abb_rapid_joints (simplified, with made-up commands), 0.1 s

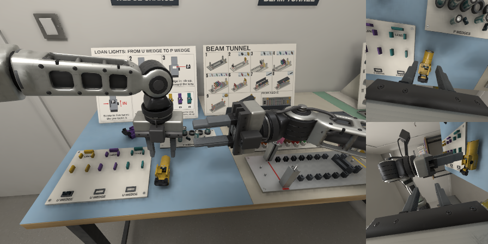R joints 69 68 -79 120 -13 37 0, 372 -70 180, 3 100 -7, -1 -7 -100, 40. L joints 105 15 -105 93 104 -79 67, 428 14 74, 0 0 -100, -13 -99 0, 46. Torso joints 368. Base. Camera 127 -9 396, 80 -9 -59, -11 -99 0
T_ROB_R: MoveAbsJ [68.8,67.9,-79.1,120.0,-13.3,36.6,-0.2], v10, fine, tool0;
T_ROB_R: g_MoveTo 39.5;
T_ROB_L: MoveAbsJ [105.0,15.4,-104.6,93.1,104.2,-79.0,67.1], v10, fine, tool0;
T_ROB_L: g_MoveTo 45.5;
Set_torso [368.2];
Set_base [0.0,0.0,0.0];

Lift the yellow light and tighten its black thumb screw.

T_ROB_R: MoveAbsJ [68.4,67.7,-78.8,119.7,-13.0,36.9,-1.0], v20, fine, tool0;
T_ROB_L: MoveAbsJ [105.0,15.4,-104.6,93.1,104.2,-79.0,67.0], v10, fine, tool0;
